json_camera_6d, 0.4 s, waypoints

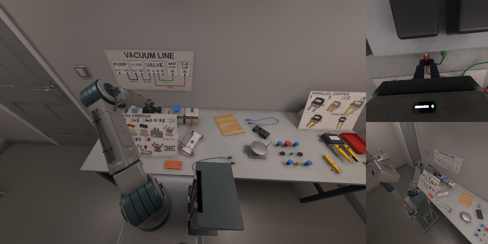R -238 13 972, 0 59 81, 100 4 -3, 14. Base. Head -87 48. Camera 788, 0 -66 -75
{"arm": {"position": [-0.238, 0.013, 0.972], "rotation": [0.047, -0.810, 0.585, 0.999, 0.036, -0.032], "gripper": 0.014}, "base": [0.000, 0.000, 0.000], "head": [-1.519, 0.845]}

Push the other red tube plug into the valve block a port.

{"arm": {"position": [-0.238, 0.011, 0.976], "rotation": [0.048, -0.818, 0.573, 0.999, 0.036, -0.031], "gripper": 0.000}, "base": [0.000, 0.000, 0.000], "head": [-1.518, 0.844]}
